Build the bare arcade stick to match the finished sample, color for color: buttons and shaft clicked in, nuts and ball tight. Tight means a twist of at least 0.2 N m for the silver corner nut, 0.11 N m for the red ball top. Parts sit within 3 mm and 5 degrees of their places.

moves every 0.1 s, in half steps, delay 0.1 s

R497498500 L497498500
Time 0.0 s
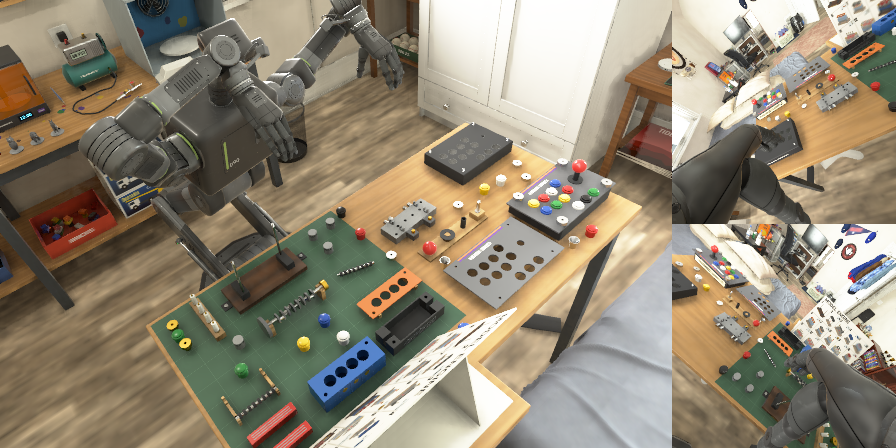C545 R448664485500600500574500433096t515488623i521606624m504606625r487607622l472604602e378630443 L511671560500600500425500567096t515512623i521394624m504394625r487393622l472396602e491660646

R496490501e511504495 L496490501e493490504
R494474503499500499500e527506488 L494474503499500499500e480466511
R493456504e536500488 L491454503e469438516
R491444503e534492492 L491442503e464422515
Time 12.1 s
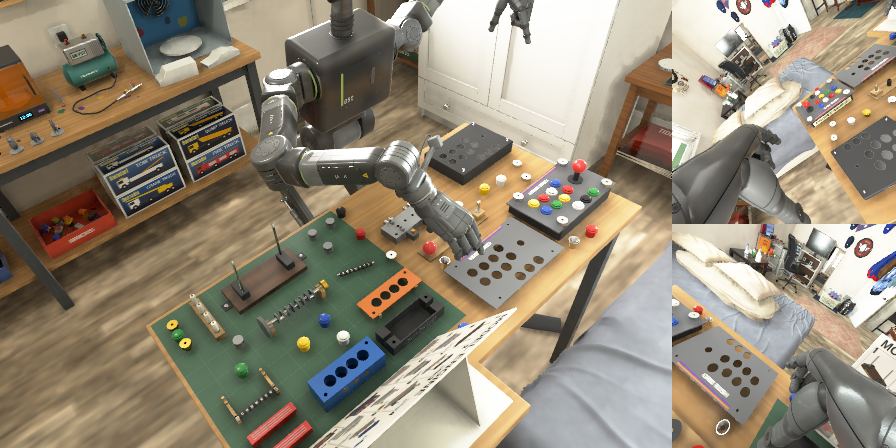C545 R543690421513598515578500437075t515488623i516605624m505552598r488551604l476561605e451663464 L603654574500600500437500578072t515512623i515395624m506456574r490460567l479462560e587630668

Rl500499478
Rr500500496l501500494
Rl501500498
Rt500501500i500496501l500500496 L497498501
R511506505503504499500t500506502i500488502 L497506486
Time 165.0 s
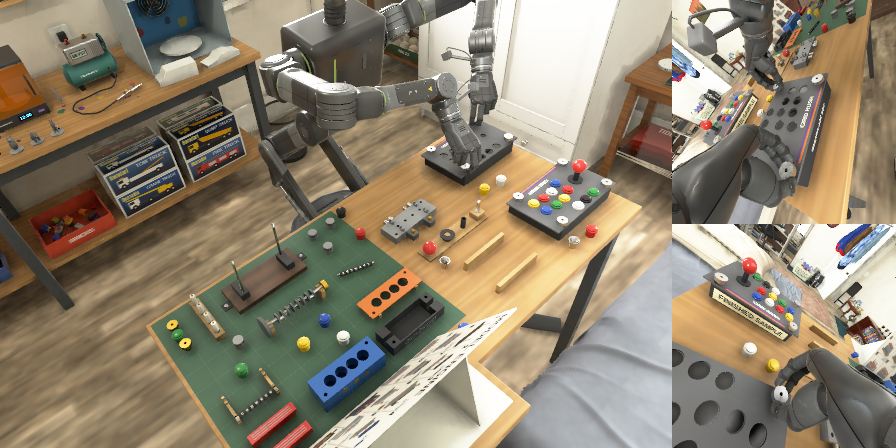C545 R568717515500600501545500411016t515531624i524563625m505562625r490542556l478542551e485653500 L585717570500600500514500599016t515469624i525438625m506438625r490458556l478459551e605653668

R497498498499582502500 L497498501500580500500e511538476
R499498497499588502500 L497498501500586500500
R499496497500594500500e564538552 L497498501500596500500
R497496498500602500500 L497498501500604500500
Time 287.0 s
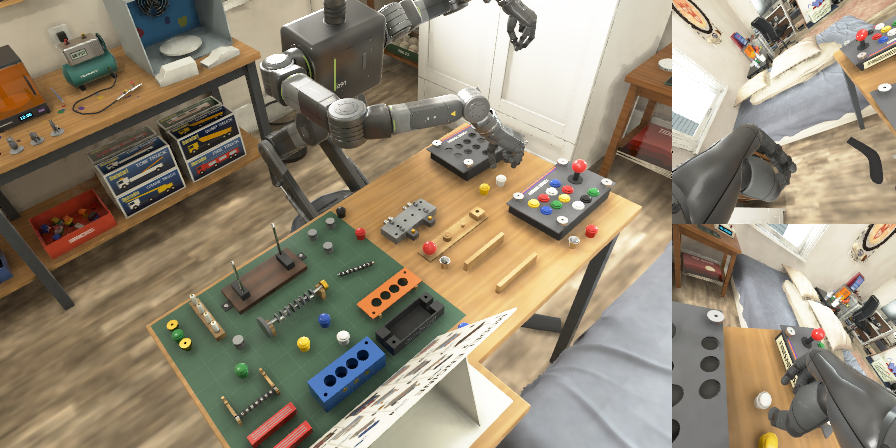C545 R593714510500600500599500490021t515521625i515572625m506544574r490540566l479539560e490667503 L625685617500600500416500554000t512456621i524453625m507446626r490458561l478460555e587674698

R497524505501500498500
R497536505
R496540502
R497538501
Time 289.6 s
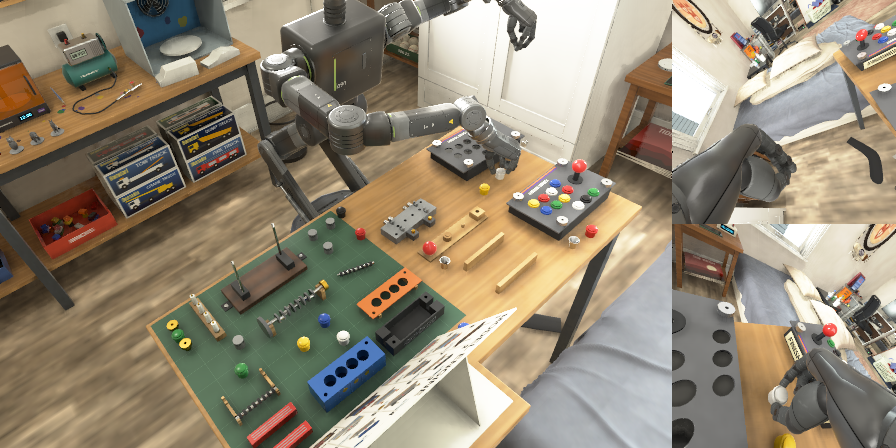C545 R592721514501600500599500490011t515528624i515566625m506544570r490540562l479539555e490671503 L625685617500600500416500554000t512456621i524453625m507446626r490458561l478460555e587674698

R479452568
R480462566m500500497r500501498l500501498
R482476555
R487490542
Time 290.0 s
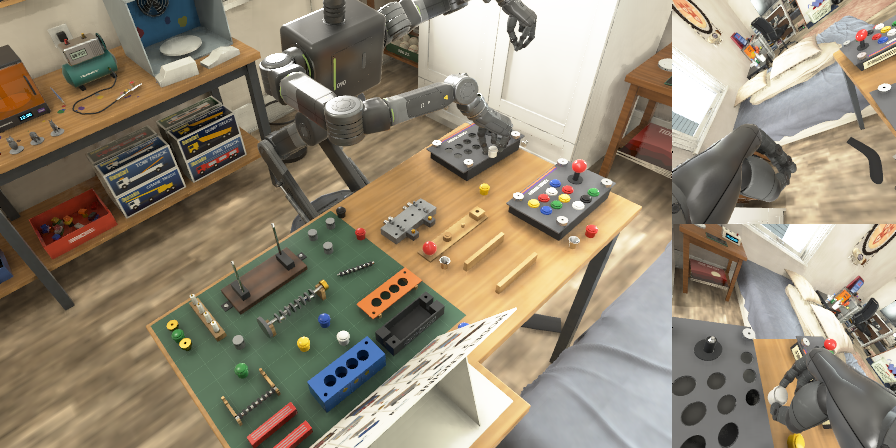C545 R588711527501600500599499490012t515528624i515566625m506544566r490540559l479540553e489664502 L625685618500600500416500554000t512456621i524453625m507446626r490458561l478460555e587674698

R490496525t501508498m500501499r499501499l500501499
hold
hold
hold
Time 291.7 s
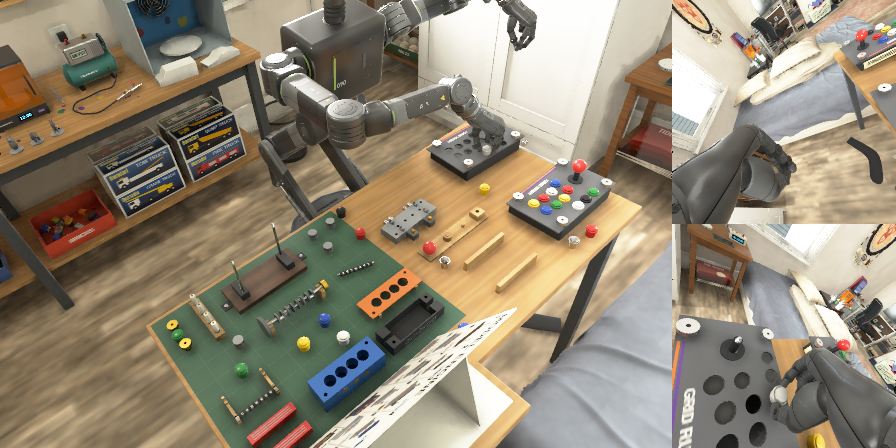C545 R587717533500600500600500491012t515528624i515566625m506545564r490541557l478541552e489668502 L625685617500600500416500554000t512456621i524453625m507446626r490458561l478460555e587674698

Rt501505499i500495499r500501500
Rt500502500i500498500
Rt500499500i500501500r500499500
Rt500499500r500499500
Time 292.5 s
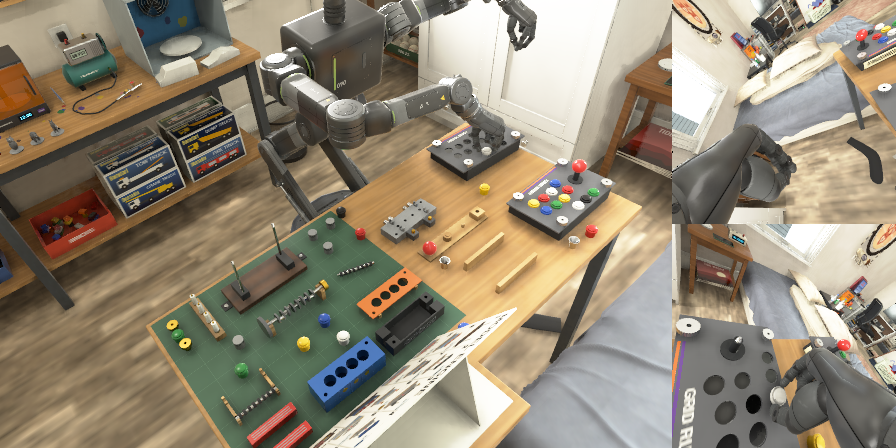C545 R587717533500600500600500491016t515526624i515569625m506545564r490541558l478541552e489668502 L625685617500600500416500554000t512456621i524453625m507446626r490458561l478460555e587674698

Rm500500506l501497503
Ri500501500m500500506r500499506l500499505
R498496499499500502500m500500502
R498488499499500504500m500500502r500500504l501499503e508484506
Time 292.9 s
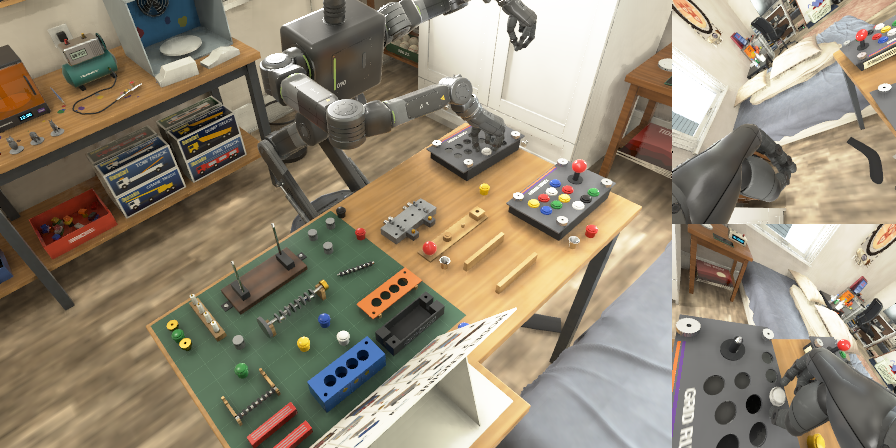C545 R587717533500600500600500491019t515523624i515570625m507544570r490541561l479539555e489668502 L625685617500600500416500554000t512456621i524453625m507446626r490458561l478460555e587674698

R498478499501500510500m500500502r500500502l501500502
R493470500502500518500r500500502
R486470503503500524500m500500502l500500501
R479478503503500528500l500500501
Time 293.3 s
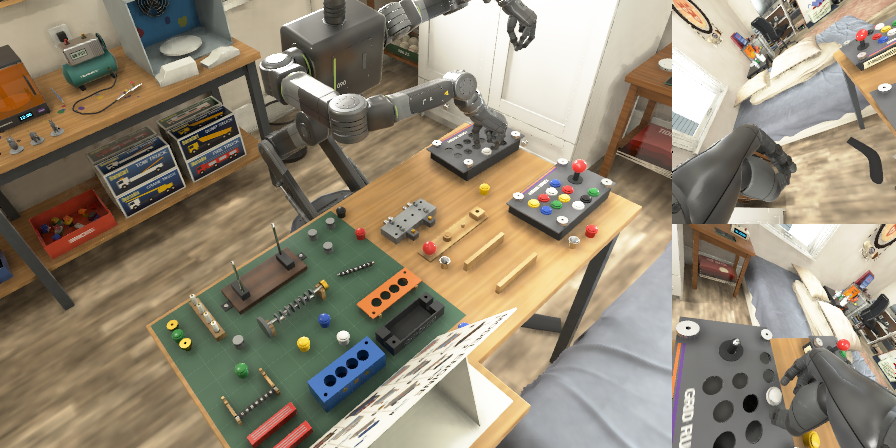C545 R586714533493600501599507491019t515523624i515571625m507544572r490540565l479539558e492664504 L625685617500600500416500554000t512456621i524453625m507446626r490458561l478460555e587674698

R474488502502500526500m500500502
R480502501502500516500
R487514501
R493520500
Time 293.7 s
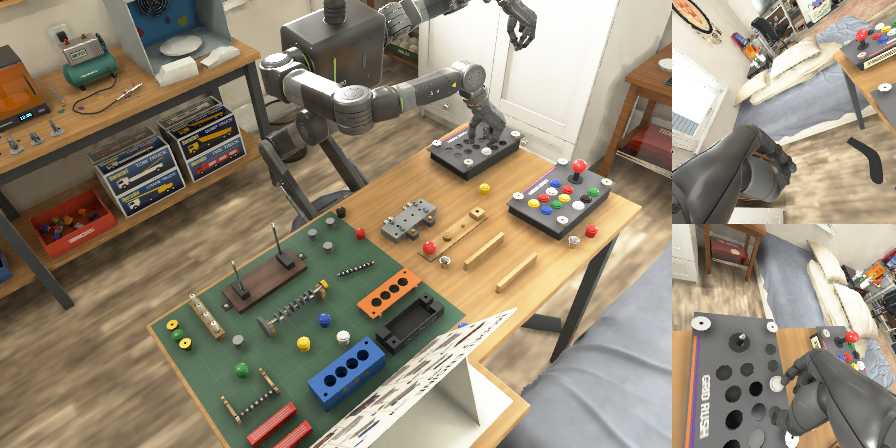C545 R582711533477597502597523491019t515523624i515571625m507544574r490540566l479539559e495661507 L625685617500600500416500554000t512456621i524453625m507446626r490458561l478460555e587674698

R496518499
R497514501
R496518499
hold
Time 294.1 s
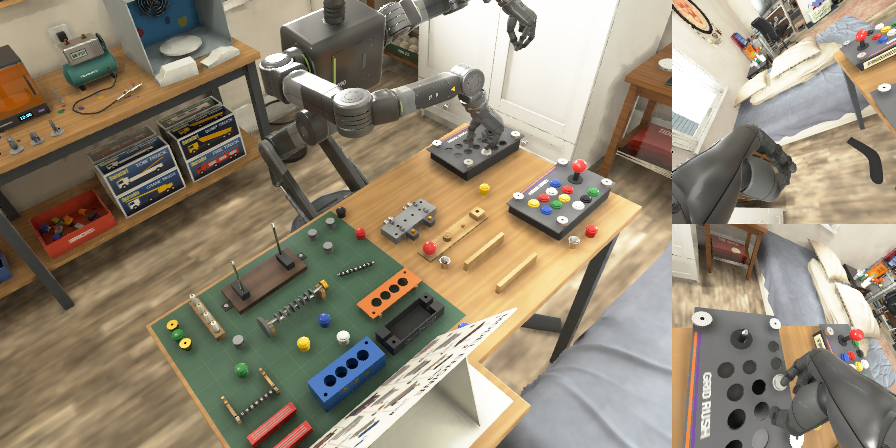C545 R581714533477597502597523491018t515523624i515569625m507544574r490540566l479539559e494663506 L625685618500600500416500554000t512456621i524453625m507446626r490458561l478460555e587674698

Ri500503501
R493514500499500504500i500504501
hold
Ri499505502
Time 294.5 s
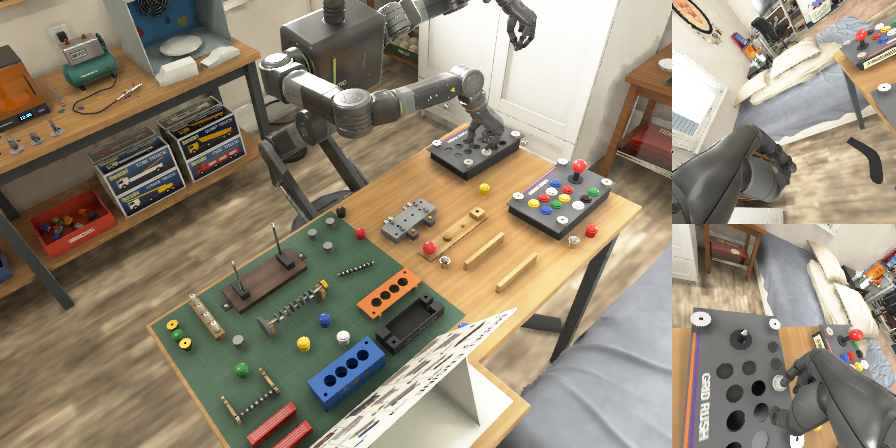C545 R582714533478598502597522491018t515523624i515568624m507544574r490540566l479539559e494663506 L625685618500600500416500554000t512456621i524453625m507446626r490458561l478460555e587674698

R493506500t500498500i499507502
R493492500501500503500i499508502
R494480484501500498500i500508501
R495472458498500492500i500507500
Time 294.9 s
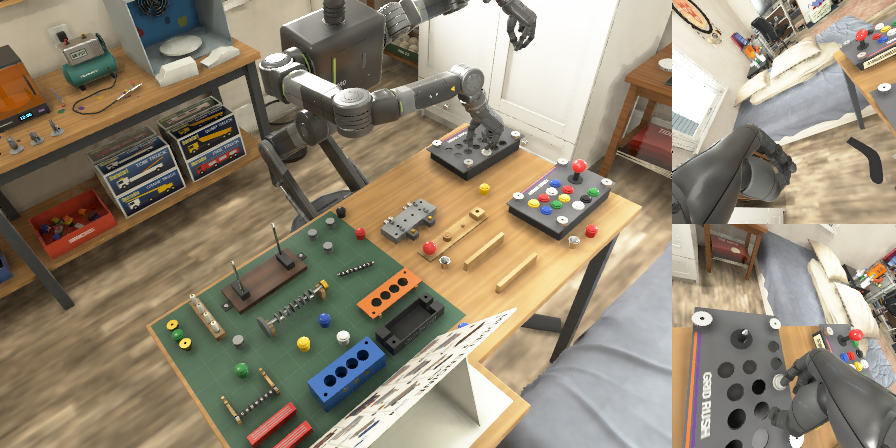C545 R581714533477597502597523491021t515522624i515571626m507544574r490540566l479539559e494662506 L625685618500600500416500554000t512456621i524453625m507446626r490458561l478460555e587674698

R492476430497500486500i500499499e463492473
R492490405500500483500i500496499e456504468
R491504395500500483500
R493514403500500483500
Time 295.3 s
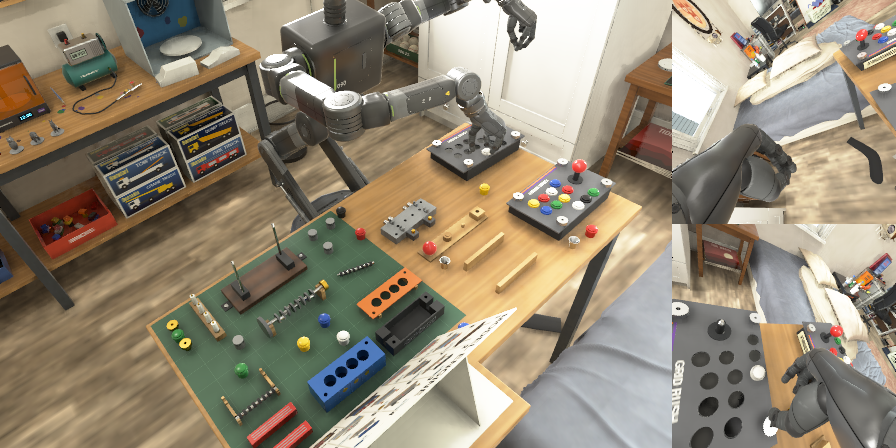C545 R581710520485599501598515491023t515521624i515575625m507544574r490540566l479539559e487662501 L625685617500600500416500554000t512456621i524453625m507446626r490458561l478460555e587674698

R493518425498500484500
R492518447497500483500
R494514469497500486500
hold
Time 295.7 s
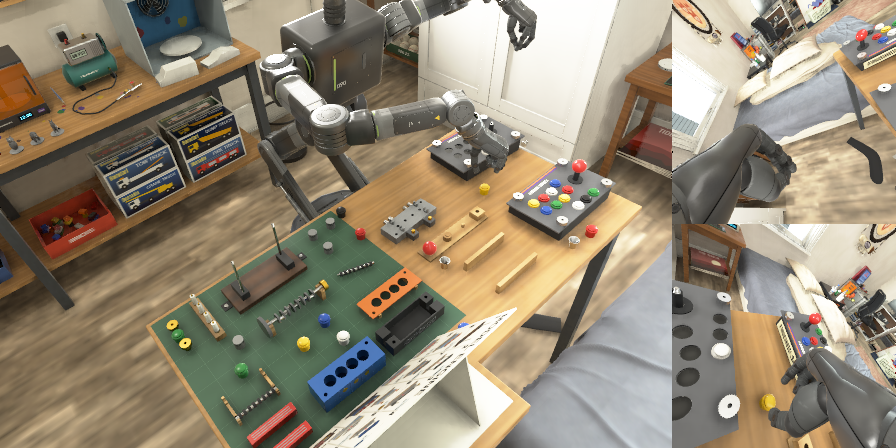C545 R580714504497600500600503491022t515521624i515573625m507544574r490540566l479539559e479667496 L625685617500600500416500554000t512456621i524453625m507446626r490458561l478460555e587674698

hold
hold
hold
hold
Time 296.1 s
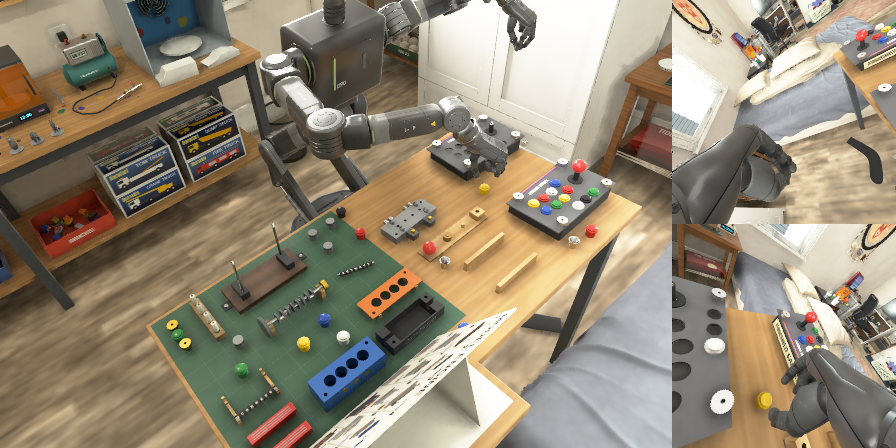C545 R580715502500600500600500491022t515521624i515573625m507544574r490540566l479539559e478669496 L625685617500600500416500554000t512456621i524453625m507446626r490458561l478460555e587674698

R496510502
R496522502
R496536502501502498500
R496540502
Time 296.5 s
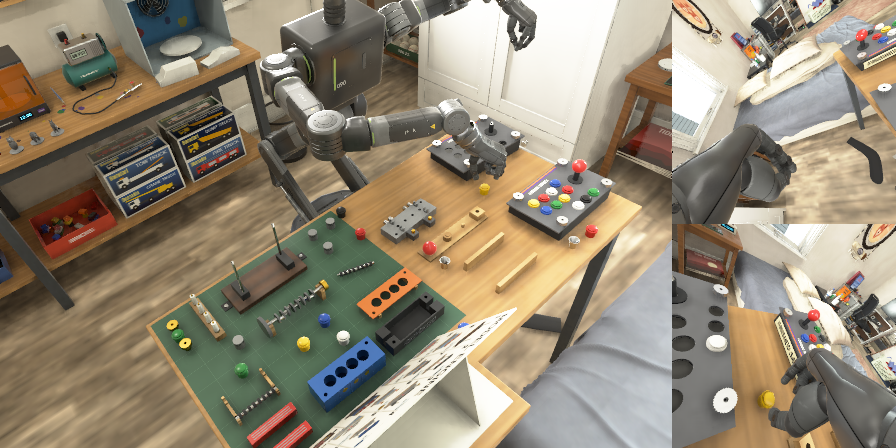C545 R580718502500600500600500491022t515521624i515573625m507544574r490540566l479539559e477670496 L625685617500600500416500554000t512456621i524453625m507446626r490458561l478460555e587674698

R496540502
R497530501e502510501
R498518499
R498508499
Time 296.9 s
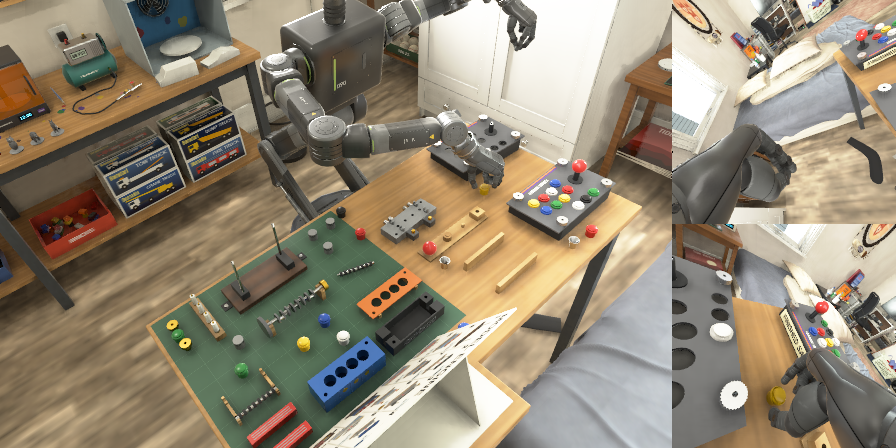C545 R580726503500600500599500490022t515521624i515573625m507544574r490540566l479539559e477674496 L625685617500600500416500554000t512456621i524453625m507446626r490458561l478460555e587674698

hold
R497500501
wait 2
Rt500505500i500495500
hold
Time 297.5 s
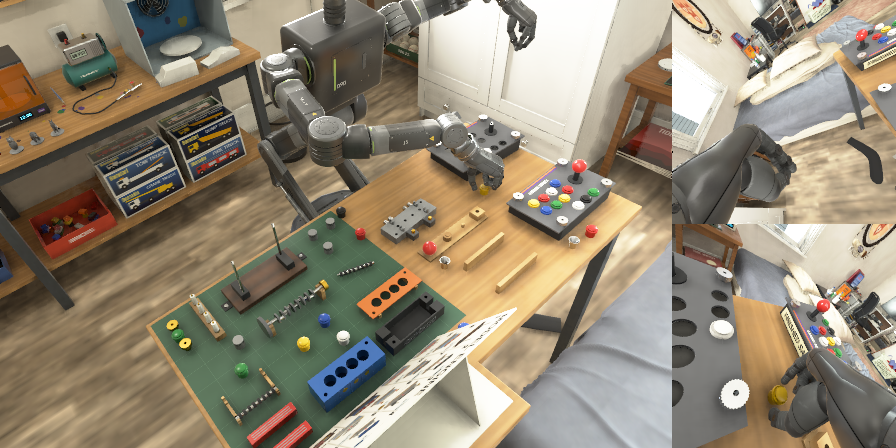C545 R580726503500600500599500490022t515521624i515573625m507544574r490540566l479539559e477674496 L625685617500600500416500554000t512456621i524453625m507446626r490458561l478460555e587674698

Rt500505500i500495500
Rt500505500i500495500
Rt500504500i500495500
Rt500501500i500499500
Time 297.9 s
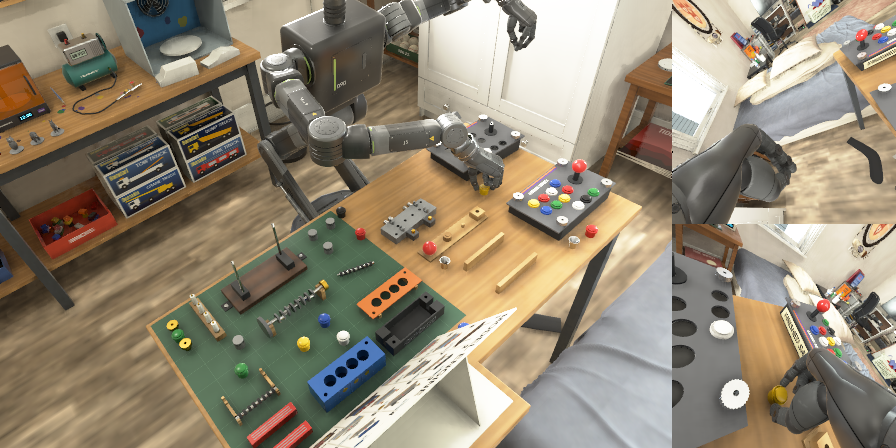C545 R580726503500600500599500490014t515527625i515567625m507544574r490540566l479539559e477674496 L625685617500600500416500554000t512456621i524453625m507446626r490458561l478460555e587674698

Rt501505499i501495499m500500499r500500499
Rt501507498i501493498m500500497r500500497l501500497
R497492501
R498480503t500508498i501492498m500500497r500500497
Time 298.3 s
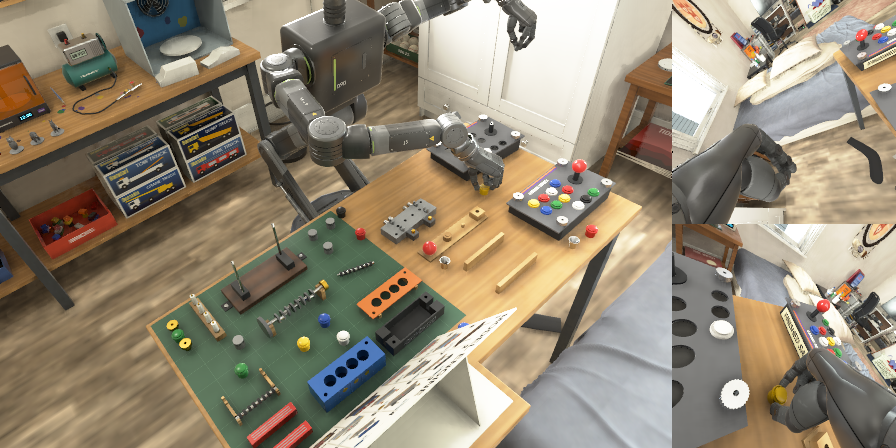C545 R580726503500600500599500490012t515528625i515566626m507544573r490540565l479539558e477674496 L625685617500600500416500554000t512456621i524453625m507446626r490458561l478460555e587674698

R498464511m500500497r500500497l500500498
R499452523m500500497l500500498
R499444540m500500497r500500497l500501498
R500444558
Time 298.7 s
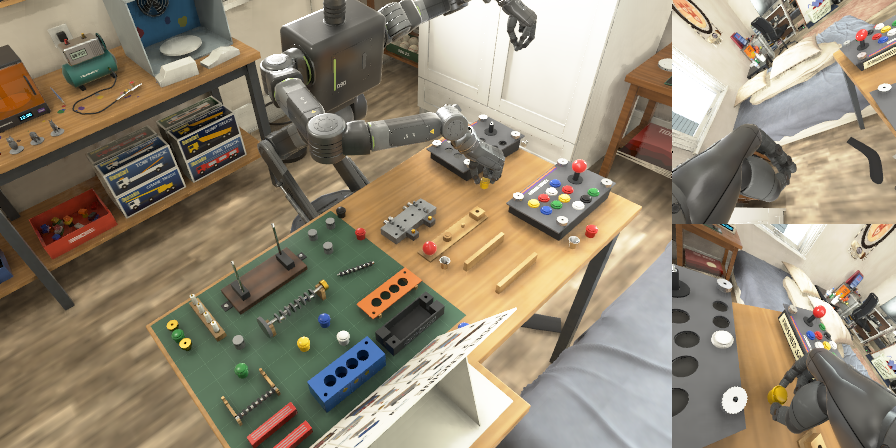C545 R580721505500600500599500490012t515528624i515566625m507544569r490540561l479539555e477671495 L625685617500600500416500554000t512456621i524453625m507446626r490458561l478460555e587674698

R499450569m500500497r500501498l500501498
R499458577e519468511
R500466579
R500474582m500500499r500501499l500501499
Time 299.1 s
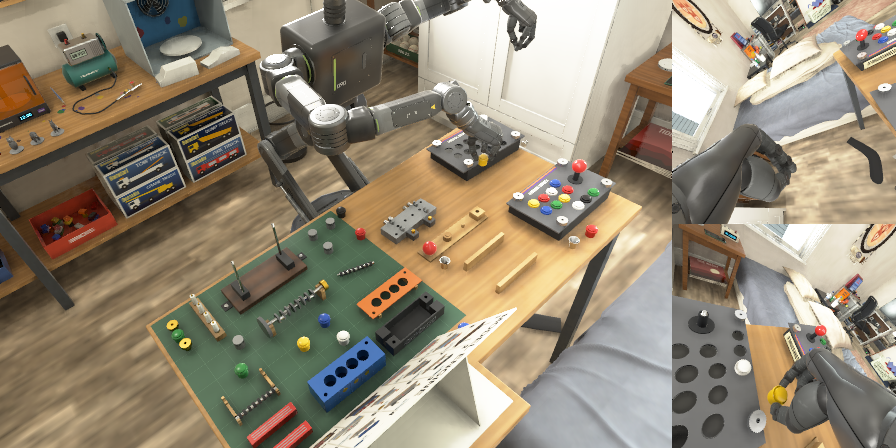C545 R580711518501600500599499490012t515528624i515566625m507544566r490541559l478540553e480665497 L625685617500600500416500554000t512456621i524453625m507446626r490458561l478460555e587674698

R500484582
R501496578
R499506559
R498514539
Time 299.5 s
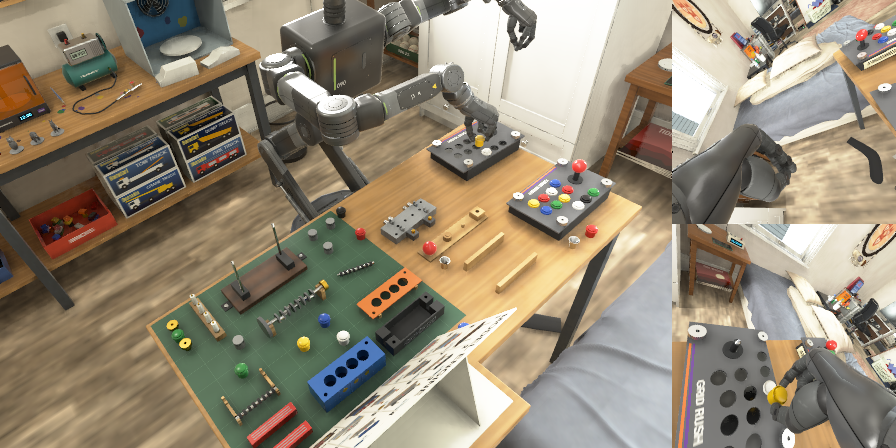C545 R581707534501600500599499490012t515528624i515566625m507544565r490541558l478541552e486662500 L625685617500600500416500554000t512456621i524453625m507446626r490458561l478460555e587674698

R497512522
hold
hold
R497498501
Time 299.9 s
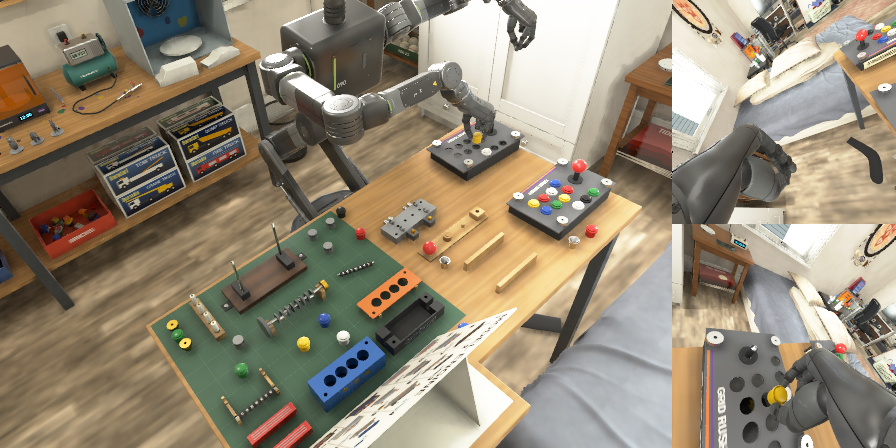C545 R581710540500600500599500490012t515528624i515566625m507544565r490541558l478541552e488664501 L625685617500600500416500554000t512456621i524453625m507446626r490458561l478460555e587674698

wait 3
R499508502
R499518502
R499520502
R498516499e502502501
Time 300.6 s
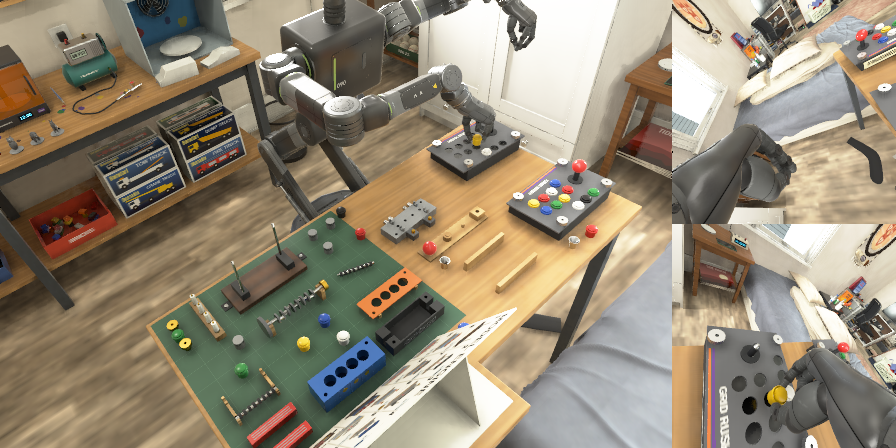C545 R581713540500600500599500490012t515528624i515566625m507544565r490541558l478541552e488665501 L625685617500600500416500554000t512456621i524453625m507446626r490458561l478460555e587674698

R498512499
R497510501
R497510501
R497510501
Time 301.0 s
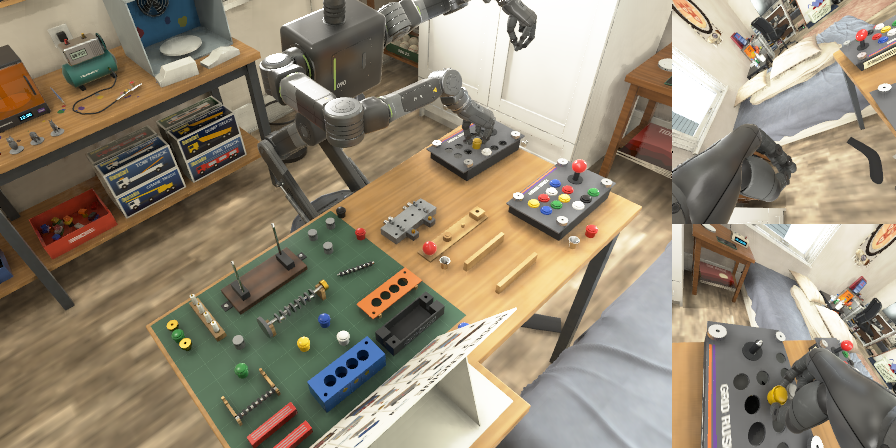C545 R581716540500600500599500490012t515528624i515566625m507544565r490541558l478541552e488666502 L625685617500600500416500554000t512456621i524453625m507446626r490458561l478460555e587674698

hold
hold
hold
Rt501506499i501494499r500501500
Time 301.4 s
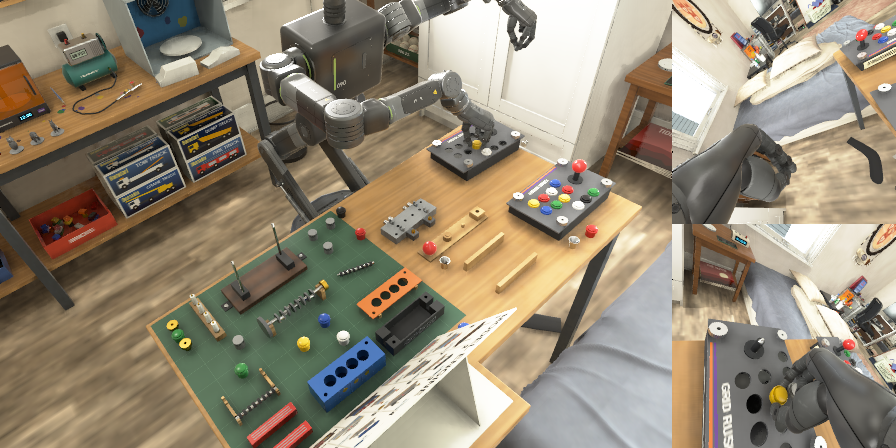C545 R581717540500600500599500490012t515528624i515566625m507544565r490541558l478541552e488667502 L625685617500600500416500554000t512456621i524453625m507446626r490458561l478460555e587674698

Rt500502500i500498500
Rt500499500i500501500r500499500
Rt500499500i500501500r500499500
Rt500498500i500502500
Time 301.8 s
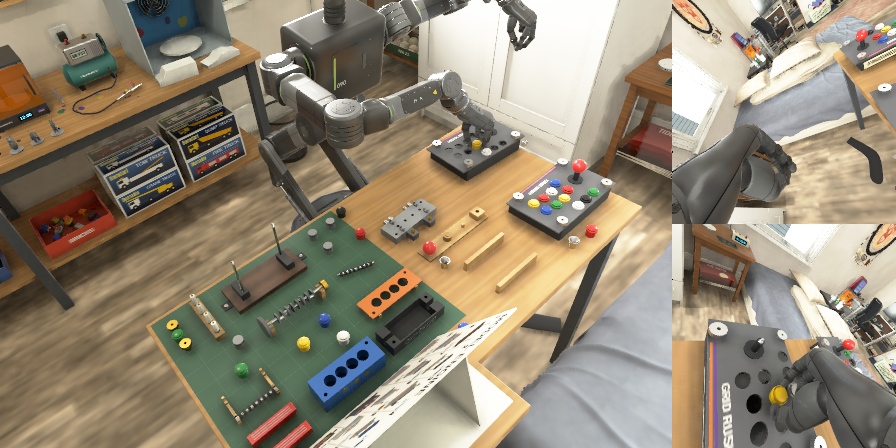C545 R581717540500600500599500490014t515527625i515567626m507544565r490541558l478541552e488667502 L625685617500600500416500554000t512456621i524453625m507446626r490458561l478460555e587674698

Rt500498500i500502500
Rt500497500i500503500
Ri500502500m500499504r500500503l501498502
Rm500500506r500499504l501498503
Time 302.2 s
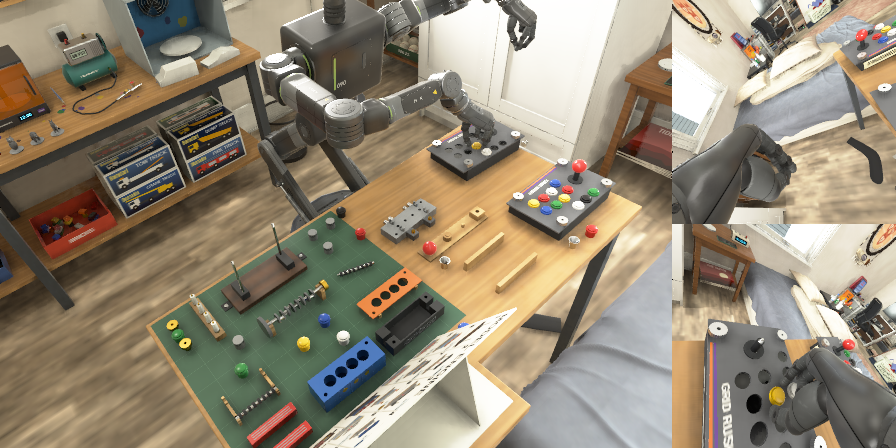C545 R581717540500600500599500490018t515524625i515570626m507544565r490541558l478541552e488666502 L625685617500600500416500554000t512456621i524453625m507446626r490458561l478460555e587674698

Rm499500506l500499502
R497496501m499500505r500500502l500499505
R497488501499498504500r500500502
R497478501499498509500m500500502r500500502
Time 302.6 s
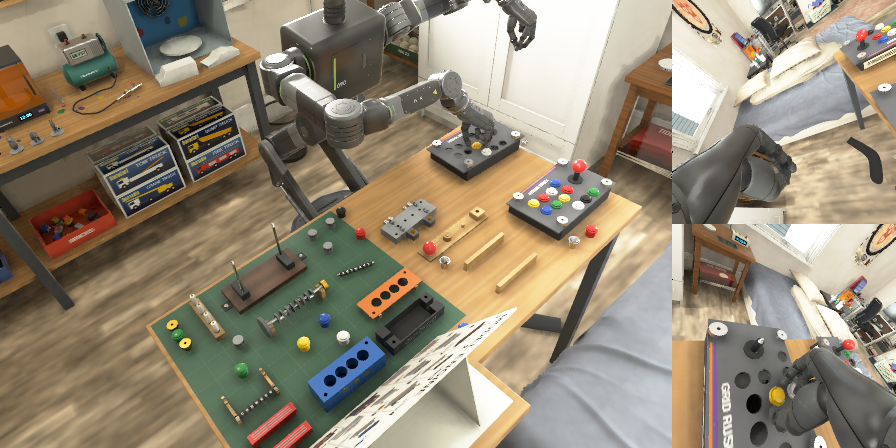C545 R581717540500600500599500490019t515523625i515571626m506543572r490540562l479539557e488666502 L625685617500600500416500554000t512456621i524453625m507446626r490458561l478460555e587674698

R494472501500500517500m500500502r500500502
R487472501503500524500r500500502l500500501
R480478501503500528500r500500502
R474488502504500527500
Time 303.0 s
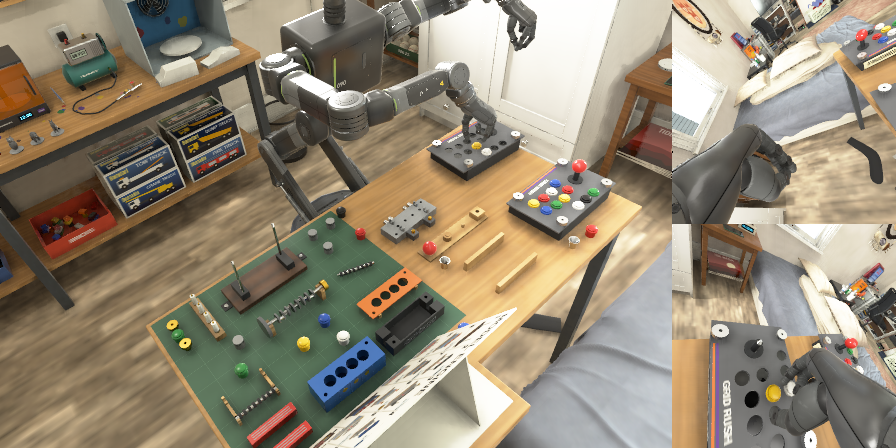C545 R579712540487599501599513491019t515523625i515571626m506543574r490540565l478539559e491662504 L625685617500600500416500554000t512456621i524453625m507446626r490458561l478460555e587674698

R479504503502500516500
R487514501
R493520500499500502500
R496518499
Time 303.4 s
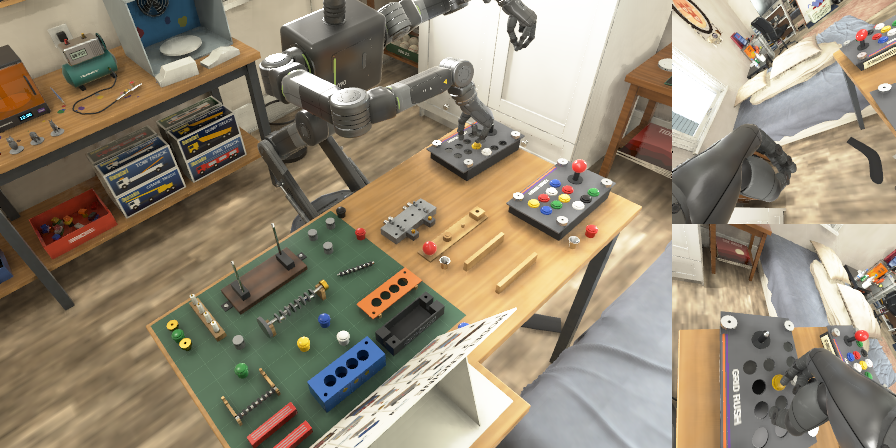C545 R576713541477597502597523491019t515523625i515571626m506543574r490540566l478539559e493661505 L625685617500600500416500554000t512456621i524453625m507446626r490458561l478460555e587674698

R497516501
R494518501
R494516501
Ri499503501
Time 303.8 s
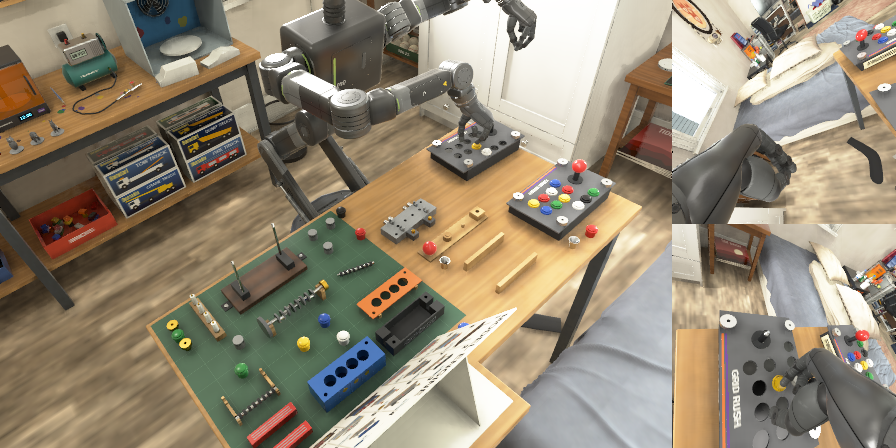C545 R576714541478598502597522490017t515523625i515568625m506543574r490540566l478539559e493662505 L625685618500600500416500554000t512456621i524453625m507446626r490458561l478460555e587674698

Ri499504501
R493516500
Ri499505501
R493508500t501498500i500507501
R493494500i500508501
R482482490501500503500t500498500i500508501
R466478472501500498500i500507501e465484477
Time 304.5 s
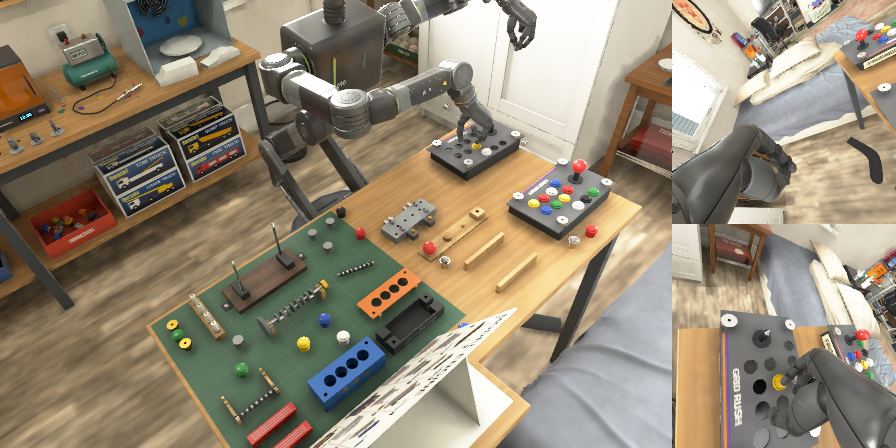C545 R576713541477597502597523491021t515522625i515573626m506543575r490540566l478539559e493662505 L625685617500600500416500554000t512456621i524453625m507446626r490458561l478460555e587674698

R445480453501500496500i500499500
R426484438499500494500i500496500
R417490430499500494500
R415494426499500494500
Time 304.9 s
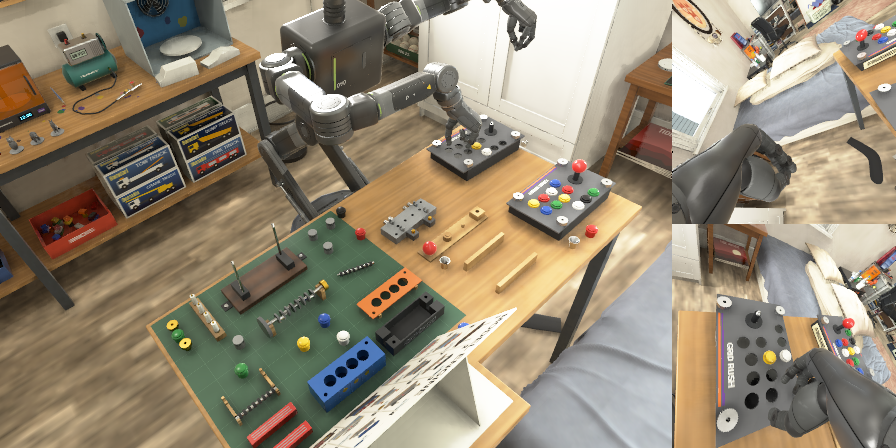C545 R564710531481598501598519490022t515521625i515574626m506543574r490540566l478539559e481660498 L625685617500600500416500554000t512456621i524453625m507446626r490458561l478460555e587674698

R415496429501500496500e398504462
R415496429501500496500e395502470
R415498429499500494500e392506478
R414498428500500493500e389510486
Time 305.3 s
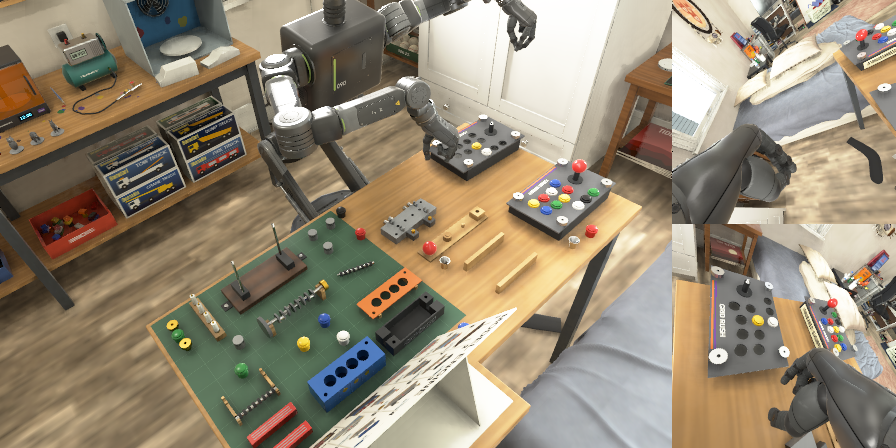C545 R547710516485599501598515490022t515521625i515573626m506543574r490540566l478539559e460662489 L625685617500600500416500554000t512456621i524453625m507446626r490458561l478460555e587674698

R414500428499500494500
R417502427501500496500
R415502426501500496500
R415504429499500494500
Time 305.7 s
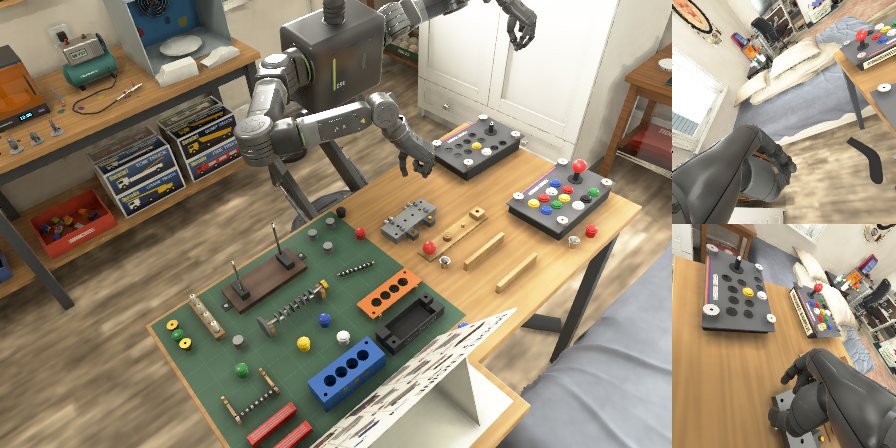C545 R530710501489599501599511490022t515521625i515573626m506543574r490540566l478539559e437664488 L625685617500600500416500554000t512456621i524453625m507446626r490458561l478460555e587674698

R415504429499500494500
R414506428501500496500e411504525
R415506426499500494500e416502528
R415508426499500494500e425504529
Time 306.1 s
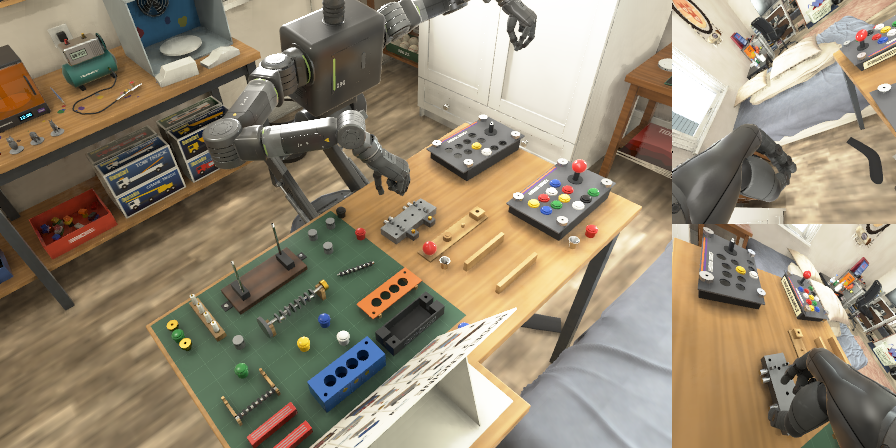C545 R513711486493600501599507490022t515521625i515573626m506543574r490540566l478539559e417667492 L625685617500600500416500554000t512456621i524453625m507446626r490458561l478460555e587674698

R420510432499500494500e435506529
R427510436500500493500
R441510448
R457508464501500496500
